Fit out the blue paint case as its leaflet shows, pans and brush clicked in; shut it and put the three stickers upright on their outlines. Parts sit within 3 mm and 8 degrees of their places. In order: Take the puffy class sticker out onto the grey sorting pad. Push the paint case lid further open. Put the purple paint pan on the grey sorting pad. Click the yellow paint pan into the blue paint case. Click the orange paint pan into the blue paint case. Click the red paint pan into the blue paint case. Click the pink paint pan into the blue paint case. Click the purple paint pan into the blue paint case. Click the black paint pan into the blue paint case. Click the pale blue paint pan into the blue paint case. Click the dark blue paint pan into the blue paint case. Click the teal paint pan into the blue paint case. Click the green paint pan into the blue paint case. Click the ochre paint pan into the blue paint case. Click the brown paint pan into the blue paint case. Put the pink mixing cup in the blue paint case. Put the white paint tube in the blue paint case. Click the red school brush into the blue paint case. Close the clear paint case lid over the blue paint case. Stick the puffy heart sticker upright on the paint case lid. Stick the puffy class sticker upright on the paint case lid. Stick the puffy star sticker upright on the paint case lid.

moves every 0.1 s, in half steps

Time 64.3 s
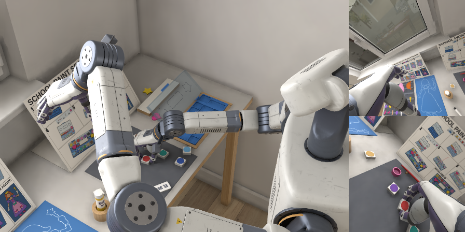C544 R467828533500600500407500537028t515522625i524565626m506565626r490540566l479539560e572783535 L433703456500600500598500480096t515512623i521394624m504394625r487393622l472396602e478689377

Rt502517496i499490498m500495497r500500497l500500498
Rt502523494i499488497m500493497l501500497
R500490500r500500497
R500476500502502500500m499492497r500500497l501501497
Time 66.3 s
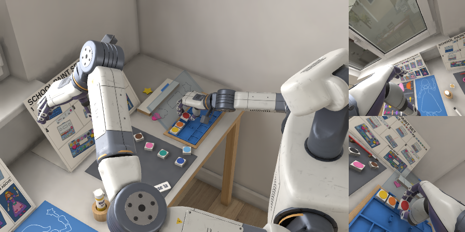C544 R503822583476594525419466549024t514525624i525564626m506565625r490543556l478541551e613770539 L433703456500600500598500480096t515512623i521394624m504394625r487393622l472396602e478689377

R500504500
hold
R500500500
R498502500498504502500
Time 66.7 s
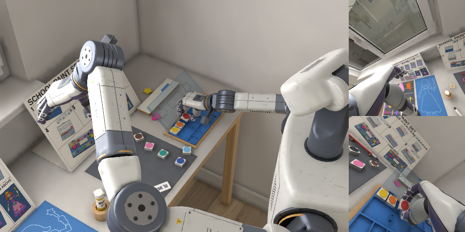C544 R503823583476594525420466549024t514525624i525564626m506565625r490543556l478541551e613771539 L433703456500600500598500480096t515512623i521394624m504394625r487393622l472396602e478689377

R496508501495512507500
R498514498493512506500
R500514498497506503500
R500510500
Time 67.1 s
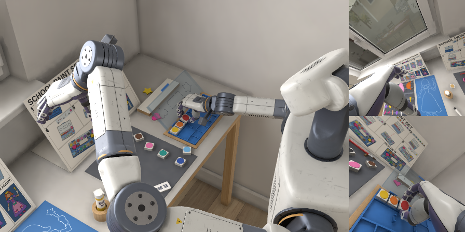C544 R502825583474594523424465555024t514525624i525564626m506565625r490543556l478541551e612775535 L433703456500600500598500480096t515512623i521394624m504394625r487393622l472396602e478688377

R500506500
R500504498
R501502496
R501502496
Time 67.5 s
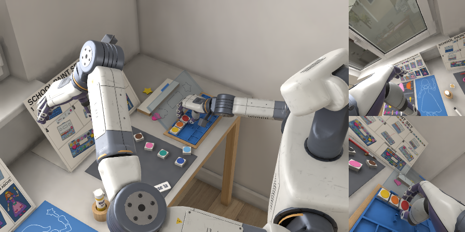C544 R502826582474594524424465555024t514525624i525564626m506566625r490543556l478541551e612776534 L433703456500600500598500480096t515512623i521394624m504394625r487393622l472396602e478688377

hold
hold
Rt503515496i498490497m500493497
Rt501505499i499497499m500498499
Rt500499500i500501500m500501500
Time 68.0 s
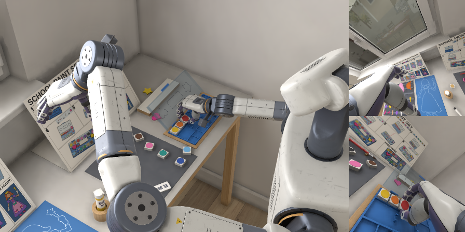C544 R502826582474594524424465555025t514525624i524565626m506566625r490543556l478541551e612776534 L433703456500600500598500480096t515512623i521394624m504394625r487393622l472396602e478689377

Rt500497500i500503500m500503500
Rt500495500i500504500m500504500
Rt501491500i500512499m500508500r500498503l500500503
Rt501490500i499509499r500499503l500499503
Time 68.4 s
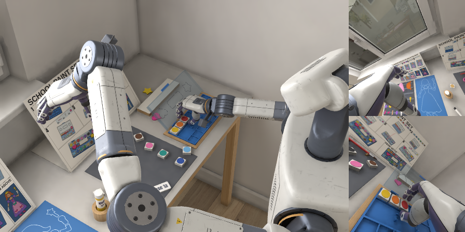C544 R502826582474594524424465555034t514522624i524571626m506572625r490542557l478541551e612776534 L433703456500600500598500480096t515512623i521394624m504394625r487393622l472396602e478689377

Rt501490500i499505499m500504500r500498506l501498506
R502502500498500498500t501491501i499500500r500500504l500499504
R506500499492498490500t501492501i500499500m500499500r500500504l500500503
R510496498484494481500r500500502l500500502
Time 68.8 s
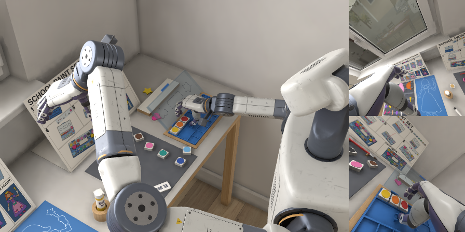C544 R503826582477595521423469555046t515515624i523576625m506576625r490541563l478540557e612774537 L433703456500600500598500480096t515512623i521394624m504394625r487393622l472396602e478689377

R512494497480492476500r500500502
R512492497480492476500t500503500
R513492495480492476500t500506500r500499501l501500501
R511492495480492476500t499507500r500499501
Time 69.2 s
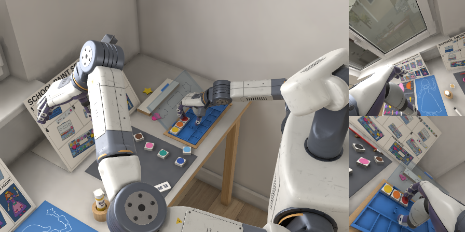C544 R506825580493600506416491554046t516514625i524576625m506575625r490541565l479540559e609758550 L433703456500600500598500480096t515512623i521394624m504394625r487393622l472396602e478689377

R508502498486496485500r500499501
R502514502495498495500
R500520500t500501500e494504501
R502526500
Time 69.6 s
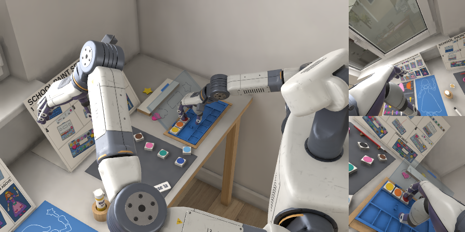C544 R507825580499600500415499552040t515518625i523574625m506573624r490540566l479540559e606753554 L434702455500600500598500480096t515512623i521394624m504394625r487393622l472396602e478689377

Rm500503501
hold
Ri501503501m501504502
Rm501505502
R505518497i501504502
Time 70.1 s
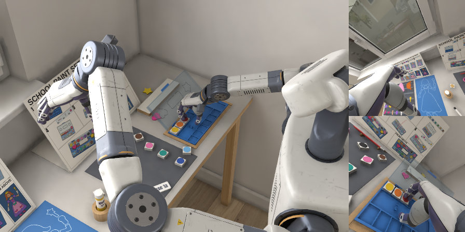C544 R507825580498600501415498552039t515518625i524573624m506573624r490540566l479540559e606754553 L434702455500600500598500480096t515512623i521394624m504394625r487393622l472396602e478689377

R503496497m501506503
R499468494497498495500
R478440484500492498500m500504501
R460430468500486500500i500499499m500499499
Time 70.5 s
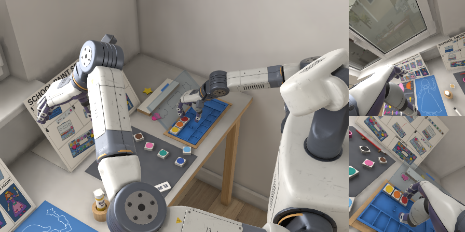C544 R505819578500600500413500550044t515518625i524577626m507579627r490540566l479540559e606749555 L433703456500600500598500480096t515512623i521394624m504394625r487393622l472396602e478689377

R440452450500482500500i499498499m499497499
R425478439500480498500
R419494438500478498500m500498499
R418500436500478500500
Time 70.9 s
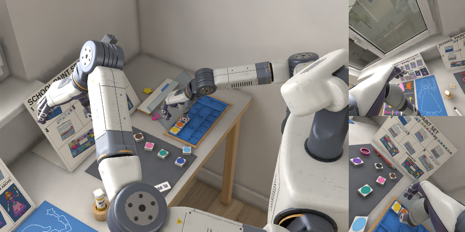C544 R491813567501600500407501537042t515518625i523576625m506576626r490540566l479540559e595750558 L433703456500600500598500480096t515512623i521394624m504394625r487393622l472396602e478689377

R418500432500478502500
R420502434498480502500
R428518440498482500500
R438536450500484500500
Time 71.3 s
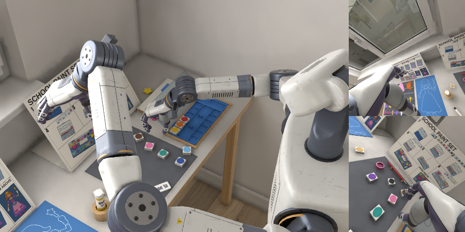C544 R474814553500600500403501523042t515518625i523576625m507575625r490540566l479540559e580763553 L433702456500600500598500480096t515512623i521394624m504394625r487393622l472396602e478689377

R463546471500490502500
R487544488500496502500
R500528498
hold
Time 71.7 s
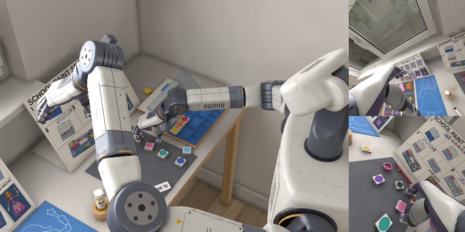C544 R469822549500600500402500518042t515518625i523575625m507575625r490540566l479540559e575768549 L433703456500600500598500480096t515512623i521394624m504394625r487393622l472396602e478689377

hold
hold
R500512500500502500500
R500522500
R500528500500502500500
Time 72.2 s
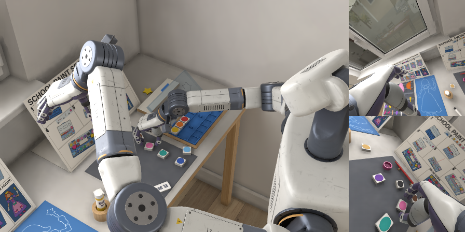C544 R469825549500600500402500519042t515518625i523575625m507575625r490540566l479540559e575769548 L433703456500600500598500480096t515512623i521394624m504394625r487393622l472396602e478689377

R500524502
hold
R500504500
hold
hold
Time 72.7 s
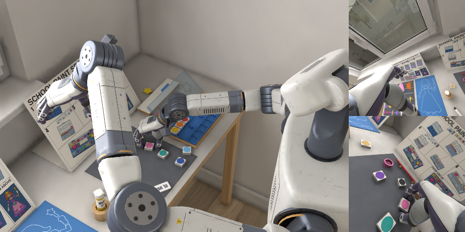C544 R469828549500600500402500520042t515518625i523575625m507575625r490540566l479540559e575771547 L433703456500600500598500480096t515512623i521394624m504394625r487393622l472396602e478689377

Rt500505500i500495500m500495500
hold
Rt500505500i500495500m500495500
Rt500505500i500495500m500495500
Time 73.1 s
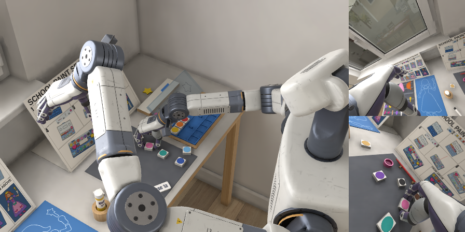C544 R469828549500600500402500520031t515524625i523570625m507570625r490540566l479540559e575771547 L433703456500600500598500480096t515512623i521394624m504394625r487393622l472396602e478689377

Rt500505500i500495500m500495500
Rt500505500i500495500m500495500
Rt500504499i500498499m500499499
Rt501512497i500495498m499496498r500500498l500500499
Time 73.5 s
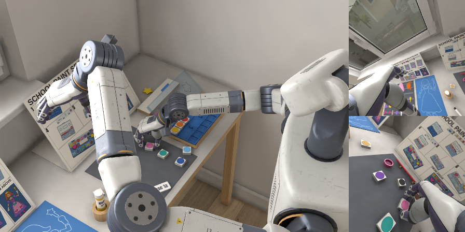C544 R469828549500600500402500520027t515525625i524567625m507567625r490540566l479540559e575771547 L433703456500600500598500480096t515512623i521394624m504394625r487393622l472396602e478689377

Rt502519494i499492498m499492497r500500497l500500497
Rt502520494i499490498m499491497r500500497
R500496500t502520494i499489497m500490496r500500497l501500498
R504484501500502502500r500500497l501501498
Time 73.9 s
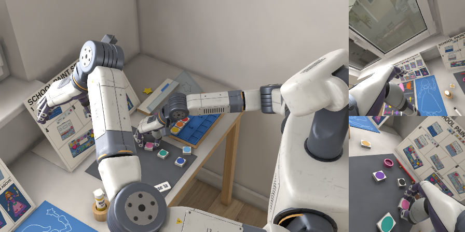C544 R469827549500600500402500520024t515527624i524567625m506567625r490540562l479540556e575771547 L433703456500600500598500480096t515512623i521394624m504394625r487393622l472396602e478689377

R512470508501504504500r500500497l500501498
R537468521504508507500m499490497r500500497l500500498
R563474535506512509500r500501497l500500498
R583484543507514513500
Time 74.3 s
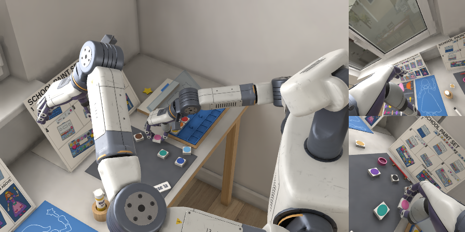C544 R479821555494600504404493527024t515527624i524567625m506567625r490540558l479540553e585766551 L433703456500600500598500480096t515512623i521394624m504394625r487393622l472396602e478689377

R591490550507516515500r500501498l500501498
R588496559509518514500
R578496567509518514500
R568498579511520514500r499501499l500501499
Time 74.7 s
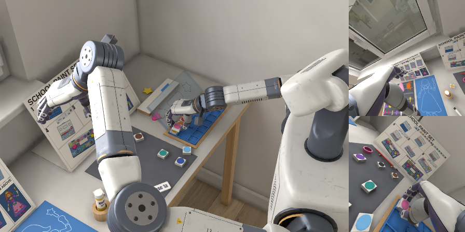C544 R496820568484598512409480538024t515527624i524567625m506567625r491541557l479541552e605757552 L433703456500600500598500480096t515512623i521394624m504394625r487393622l472396602e478689377

R558498588514520515500
R548502590513520514500
R538506582511518512500r500502499
R526514562508514508500
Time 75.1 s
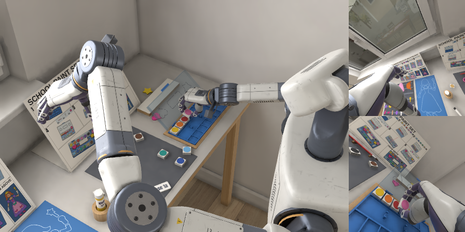C544 R506820586476595522418468547024t515527624i524567625m506567625r490543556l478542551e615761546 L433703456500600500598500480096t515512623i521394624m504394625r487393622l472396602e478689377

R516520537507508505500
R506516517505504503500
hold
hold
